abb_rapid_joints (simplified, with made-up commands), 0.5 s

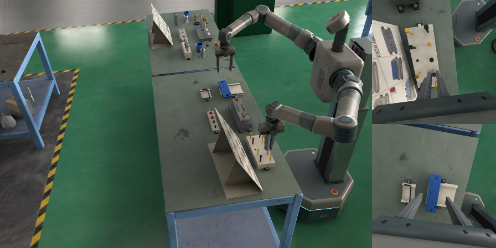R joints 117 49 -119 93 -73 81 -55, 635 -360 164, 0 0 -100, -100 -6 0, 76. L joints 104 65 -108 117 -87 82 -36, 516 372 86, 0 0 -100, -100 -4 0, 15. Torso joints 681. Base. Camera 1010 1671 1360, -3 -78 -63, -100 8 -5
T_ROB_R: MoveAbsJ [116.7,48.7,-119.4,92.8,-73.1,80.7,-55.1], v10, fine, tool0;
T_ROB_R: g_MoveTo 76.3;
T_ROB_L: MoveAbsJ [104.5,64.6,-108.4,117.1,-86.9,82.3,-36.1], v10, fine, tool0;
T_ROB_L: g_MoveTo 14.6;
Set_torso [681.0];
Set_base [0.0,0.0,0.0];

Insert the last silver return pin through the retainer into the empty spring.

T_ROB_R: MoveAbsJ [116.7,48.7,-119.4,92.8,-73.1,80.7,-55.2], v10, fine, tool0;
T_ROB_L: MoveAbsJ [111.6,60.9,-103.2,115.6,-78.2,90.7,-33.9], v150, fine, tool0;
T_ROB_L: g_MoveTo 0.4;
Set_base [0.0,-0.1,0.0];
